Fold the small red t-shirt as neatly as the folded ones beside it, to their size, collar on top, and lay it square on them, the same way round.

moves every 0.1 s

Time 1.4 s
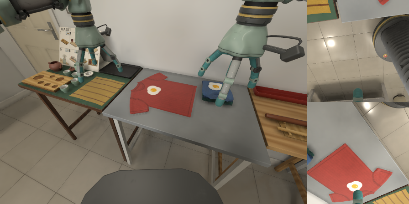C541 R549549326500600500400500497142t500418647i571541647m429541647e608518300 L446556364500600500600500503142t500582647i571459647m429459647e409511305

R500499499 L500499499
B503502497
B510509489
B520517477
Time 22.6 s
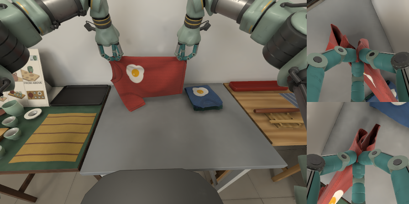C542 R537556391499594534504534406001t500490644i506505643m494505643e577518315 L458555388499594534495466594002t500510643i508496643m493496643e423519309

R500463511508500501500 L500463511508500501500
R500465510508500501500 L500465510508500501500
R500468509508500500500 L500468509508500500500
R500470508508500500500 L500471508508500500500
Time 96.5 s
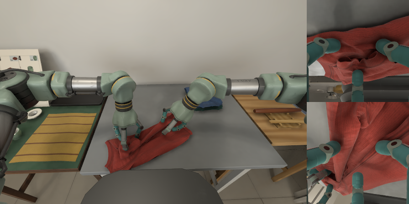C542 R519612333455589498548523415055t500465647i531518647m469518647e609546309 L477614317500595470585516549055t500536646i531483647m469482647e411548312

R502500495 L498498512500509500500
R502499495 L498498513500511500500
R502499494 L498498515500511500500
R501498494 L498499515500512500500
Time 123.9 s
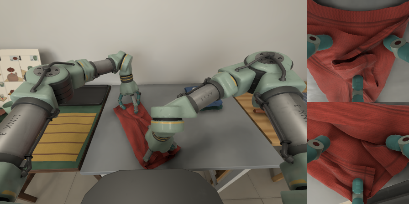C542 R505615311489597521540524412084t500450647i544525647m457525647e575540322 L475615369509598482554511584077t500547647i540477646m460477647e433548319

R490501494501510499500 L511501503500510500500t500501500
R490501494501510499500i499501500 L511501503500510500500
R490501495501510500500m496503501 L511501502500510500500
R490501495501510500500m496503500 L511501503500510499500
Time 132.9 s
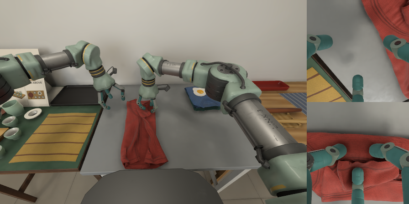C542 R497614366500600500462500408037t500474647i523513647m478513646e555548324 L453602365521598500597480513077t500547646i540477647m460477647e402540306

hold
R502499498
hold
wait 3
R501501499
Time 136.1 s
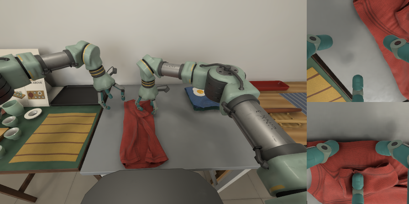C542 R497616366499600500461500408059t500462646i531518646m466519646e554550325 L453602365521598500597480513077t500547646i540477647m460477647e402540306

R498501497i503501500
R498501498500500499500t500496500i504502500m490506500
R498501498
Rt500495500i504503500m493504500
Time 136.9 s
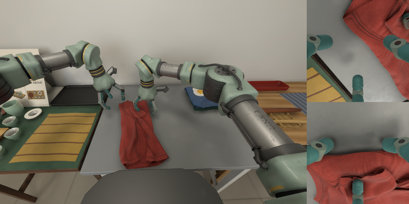C542 R495616366499600500461500408080t500454646i539523646m455526646e553550325 L453602365521598500597480513077t500547646i540477647m460477647e402540306

R498502497
R498502497t500495500i505502500m494503500
R498501497i503502500m496503500
R498501498t500495500i504503500m494504500
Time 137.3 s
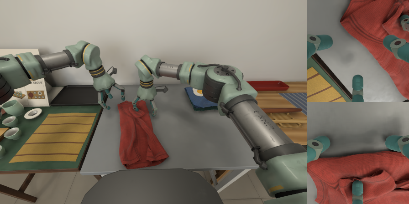C542 R495616366499600500461500408088t500449646i544525646m452527646e553550325 L453602365521598500597480513077t500547646i540477647m460477647e402540306

R498501498i503502500
Rt500495500i505503500m494504500
R499502498
R499501498t500495500i505503500m494504500
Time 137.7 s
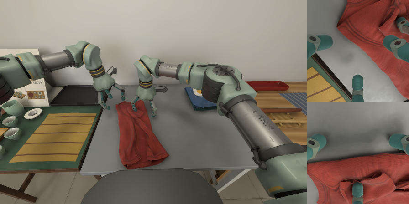C542 R494616366499600500461500408098t500444646i548528647m448530646e552550325 L453602365521598500597480513077t500547646i540477647m460477647e402540306

R498501498
Rt500495500i504503500m494504500
R498501498i503502500m496503501
Rt500495500i504502500m495503500
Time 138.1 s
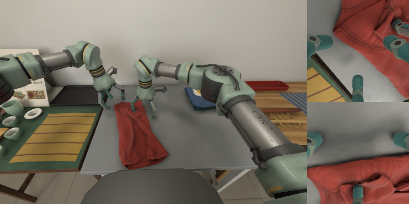C542 R493616366499600500461500408109t500439646i552531647m443533646e551550324 L453602365521598500597480513077t500547646i540477647m460477647e402540306

R498501497
Rt500495500i505502500m496503500
R498501497
Rt500495500i505503500m495503500
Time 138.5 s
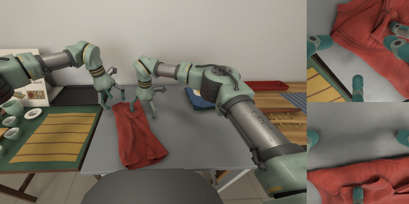C542 R493616366499600500461500408119t500434646i557532647m439536646e551550324 L453602365521598500597480513077t500547646i540477647m460477647e402540306

R498501498
Rt500495500i504503500m496502500
R498501498
Rt500495500i504503500m496502501
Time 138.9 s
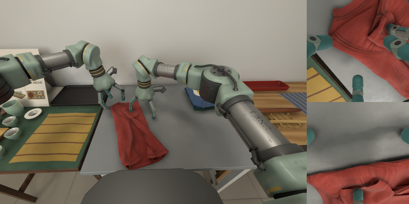C542 R492616366499600500461500408129t500429646i561535647m435538646e550550324 L453602365521598500597480513077t500547646i540477647m460477647e402540306

R498501498
Rt500496501i505502500m497502501
R498502497t500497500
Rt500496500i504502500m498501500
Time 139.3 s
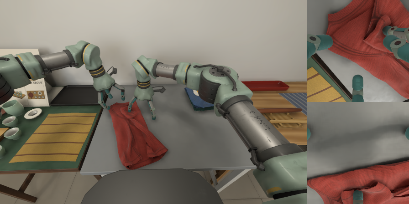C542 R492616366499600500461500408140t500424647i566538647m430541646e549550324 L453602365521598500597480513077t500547646i540477647m460477647e402540306

R498501497
Rt500495500i504503500m498501500
R498501498
hold
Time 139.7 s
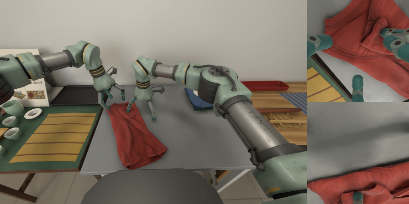C542 R491616365499600500461500408142t500418647i571541647m427542646e549550324 L453602365521598500597480513077t500547646i540477647m460477647e402540306

Rm501499501
hold
Rm503498502
hold
Rm504498502
Rm504497502
R501499498t500502501i497498501m505497502 L498498497500499500500t500501500i501499500m499500499
R501494498t500507502i491494503m511493504 L490495492500498500500
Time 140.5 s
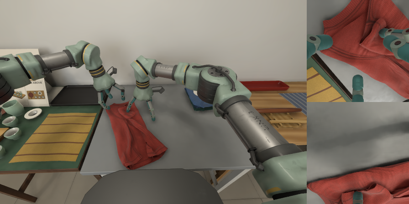C542 R490616365499600500462500408142t500418647i571541647m427542646e549550324 L453602365521598500597480513077t500547646i540477647m460477647e402540306

R501488498t500505500i496497500m506496501 L483493487500496500500t500503500i502498500m498499500
R501484498i498499499m505497500 L477490483500496500500t500502500i502499500
R501482498t500501499i500500498m502499499 L474490482501495500500t500503500i503499500m497498500
R501483498t500502499i499500499m502499499 L474489482501495500500i502499500
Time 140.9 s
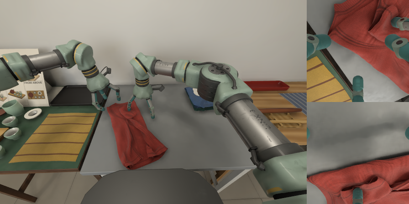C542 R491613365500600500461500408137t500423647i566538647m434538647e548548324 L447600361521598501596479516082t500549646i542476647m458476647e396539301

R501485499500499500500t500503500i497498500m503498500 L475490482501495500500t500503500i503498500m497498500
R501490499501497500500t500504500i496498500m504498500 L476490482500495500500
R501493499501495501500t500504500i496498500m504498500 L476490483500495500500t500503500i503498500m498499500
R500496498502492501500i496498500m504498500 L477490483500495500500i502499500
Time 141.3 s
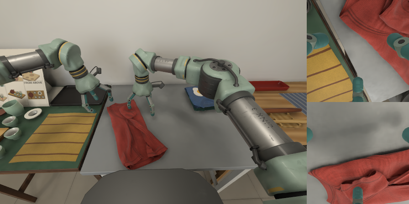C542 R491610365500600501464501407127t500428647i562535647m438536647e548545324 L440597356521598503595479521088t500552646i545474647m455474647e389538295

R499497498503491502500t500502500i497498500m503498500 L477491484500494500500t500503500i502499500m498499500
R498497498503490502500t500502500i497498500m503498500 L479491484500495500500m498499500
R497497498503489502500t500508500i497498500m503498500 L481492486500495500500t500503500i503499500m497498500
R496497499503489502500t500503500i496498500m504498500 L483492487501495500500i502499500
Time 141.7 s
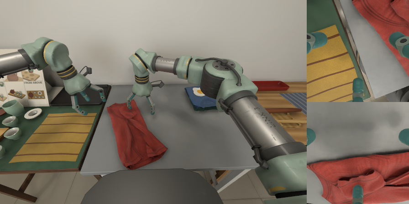C542 R490609365498600503473503404119t500432647i558533647m442533647e550545324 L433595352521598504594479527092t500555646i547473647m453473647e383537289

R495498498503489501500t500508500i496498500 L484493488501495501500t500503500i503498500m497498500
R494498498503489501500t500501500i496498500m504498500 L486494489501495501500
R494498498504489502500t500508500i496498500m504498500 L488494491500495501500t500503500i503498500m497499500
R493498498504489502500t500501500i496498500 L491495492500494500500m498499500
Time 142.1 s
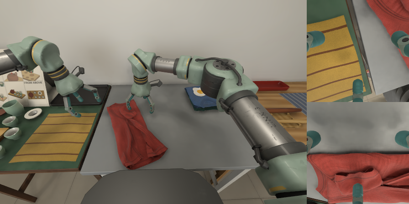C542 R488609365496600506485506401109t500438647i554531647m446531647e550545324 L428593348520598506593479532099t500558646i550471647m450471647e379537284

R493498499503489502500t500507500i496498500m504498500 L493496494500495500500t500502500i502499500m498499500
R492498499503489502500t500506500i496498500m504498500 L496497495500495500500
R491498499503489502500t500507500i496498500m508495500
R491498498503489502500t500505500i496498500m504498500
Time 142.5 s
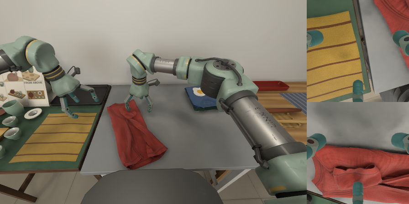C542 R485608365493599509496509400097t500446647i549529647m451529647e550545324 L426592347520598507591479536102t500560646i551470647m449471647e378537282

R491498498503489502500t500506500i496497500m504498500
R491498498503489501500i496497500m504498500 L501498499
R490498498504489501500t500506500i496497500
R490498499504489502500i496498500m504498500
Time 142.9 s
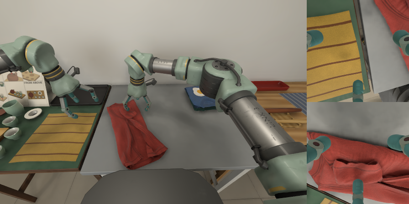C542 R482608365491599511508512401085t500452647i545526647m456526647e549545324 L426592347520598507590479537102t500560646i551470647m448471647e378537282

R490498499504489502500t500504500i496498500m504497500
R491498499503489502500t500504500i496498500m504497500
R491498499503489502500t500505500i496498500m504497500
R491498498503489502500t500505500i496498500m504498500
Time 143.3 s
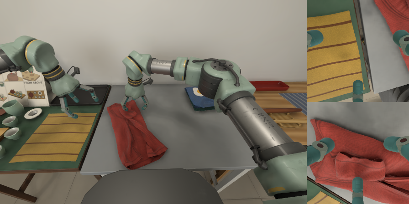C542 R478608365487598513519516403075t500457647i541523647m460523647e549546324 L426592347520598507590479537102t500560646i551470647m448471647e378537282

R491498498503489502500t500506500i495497500m505498500
R492498498503489502500m505498500
R492499499503489501500t500506500i491495500m505497500
R493499499503489501500i495497500m505497500
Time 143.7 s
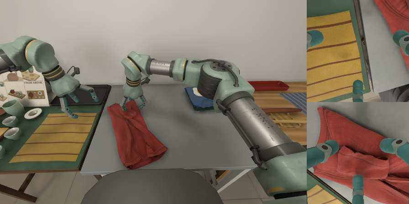C542 R476608365484598515530519406063t500463647i535520647m465521647e548546324 L426592347520598507590479537102t500560646i551470647m448471647e378537282

R493499499504489502500t500506500i495497500m505497500
R495499498503489502500i495497500m505497500
R496498498503489502500t500505500i495497500m505497500
R497498498503489502500i495497500m505497500
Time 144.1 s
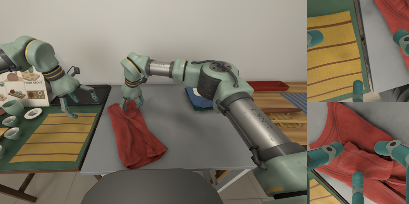C542 R473608365480597516540523411050t500469647i529517647m471517647e548547324 L426592347520598507590479537102t500560646i551470647m448471647e378537282

R497498499503489502500t500505500i495497500m505497500
R498499499504489502500i495497500m505497500
R499499499503490501500t500503500i495497500m505497500
R500500499502493501500t500505498i494497498m506496498
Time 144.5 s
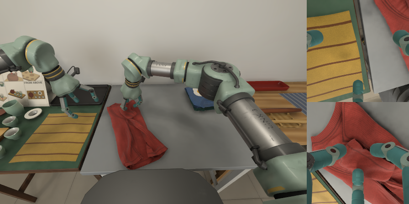C542 R472608365477596517550526417038t500474647i523513647m476514647e549547324 L426592347520598507591479537102t500560646i551470647m448471647e378537282

R501501499t500501500i498499500m502499500
R501504499501498501500
R501506499
R501509498
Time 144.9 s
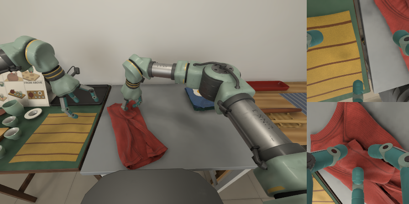C542 R472609365475595517553528420034t500475647i521512647m478513647e550548324 L426592347520598507590479537102t500560646i551470647m448471647e378537282

R501511498
R501512498
R501510499
R501506499
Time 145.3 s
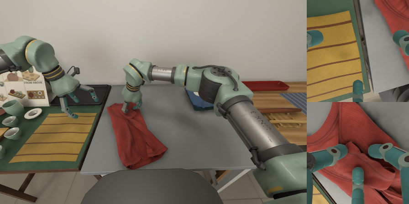C542 R472613365475595517553528420034t500475647i521513647m478513647e550551324 L426592347520598507590479537102t500560646i551470647m448471647e378537282

hold
hold
hold
R501499499
R501502499
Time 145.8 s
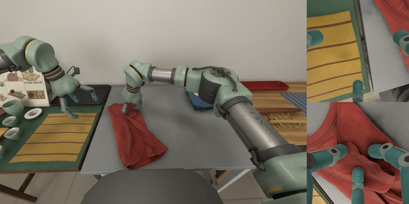C542 R472614365475595517553528420034t500475647i521513647m478513647e550551324 L426592347520598507590479537102t500560646i551470647m448471647e378537282

R501504499
R501505499
R501505499
Ri501500500
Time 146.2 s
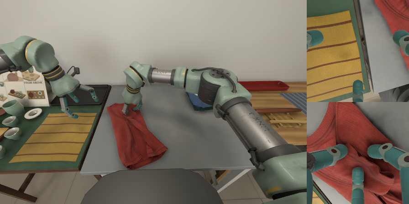C542 R472615365475595517553528420034t500475647i521512646m478513647e550552325 L426592347520598507590479537102t500560646i551470647m448471647e378537282

R501502499
hold
Ri502502501
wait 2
R501502499i503502501
Rm501500500
hold
Ri503503502
hold
Rm500501500
Ri504503502
hold
Rt500498500i506505502m498502500
R500501499
R499501499501500499500i507506502
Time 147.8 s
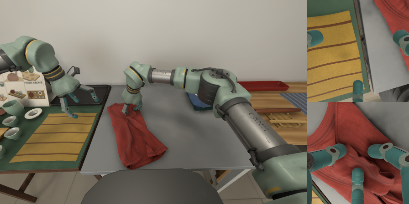C542 R472615365475595517553528420036t500473647i521512646m478513646e550552325 L426592347520598507590479537102t500560646i551470647m448471647e378537283

R498501498t500497500i509507502m495504501
R498502498501500498500t500498500i509506502
R498502498t500496500i512508502m492505501
R498502498t500498500m494504501
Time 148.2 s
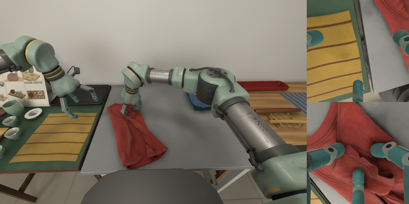C542 R471615365477596518553528420043t500470647i525515646m475515646e548552324 L426592347520598507591479537102t500560646i551470647m448471647e378537283

R497501498500500499500t500495500i514509502m490505501
R497502498t500498500m492504501
R497502498501500499500t500495500i515509501m489505501
R498502498t500498500
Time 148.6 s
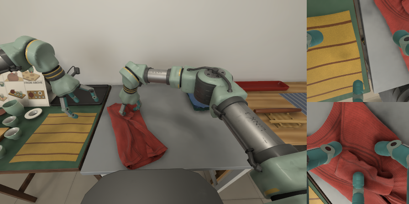C542 R469615365478596519554528420054t500466647i531518646m469518646e546551324 L426592347520598507590479537102t500560646i551470647m448471647e378537283

R498502498t500495499i515509500m489505500
R498502498
R498502499t500495500i515509501m490506501
R498502499500500499500t500495500i514509501m490505501
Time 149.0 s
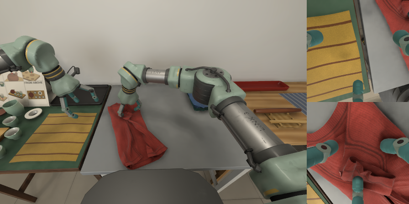C542 R468615365478596519554528420069t500461647i537522645m461523646e545551324 L426592347520598507590479537102t500560646i551470647m448471647e378537283

R498501499i514509501m492504500
R498502499501500499500t500495500i514509501m493504500
R498502499m496502500
R499502499m498501500
